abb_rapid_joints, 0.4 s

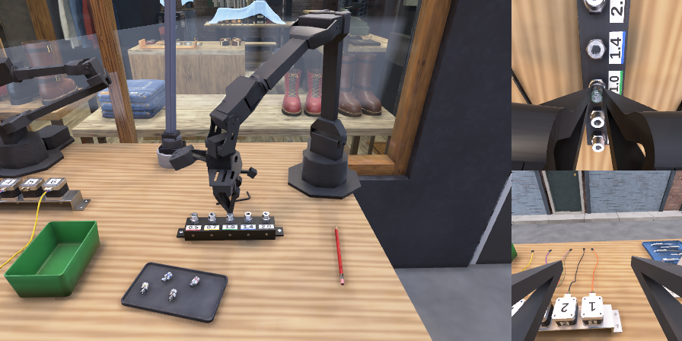R joints -72 -69 164 75 77 86, 268 -488 210, 96 10 -28, 12 -99 4, 66. L joints 42 6 114 0 60 -45, 321 239 66, 0 1 -100, 100 5 0, 11. Camera 889 355 476, -87 -9 -48, -10 99 1
T_ROB_R: MoveAbsJ [-71.6,-68.9,163.8,74.8,76.8,86.4], vmax, fine, tool0;
T_ROB_R: g_MoveTo 66.0;
T_ROB_L: MoveAbsJ [41.6,5.9,114.1,-0.3,60.3,-45.4], vmax, fine, tool0;
T_ROB_L: g_MoveTo 10.8;

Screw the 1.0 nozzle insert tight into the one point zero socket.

T_ROB_L: MoveAbsJ [41.9,5.8,114.4,-0.7,60.3,-94.1], vmax, fine, tool0;
T_ROB_L: g_MoveTo 6.7;
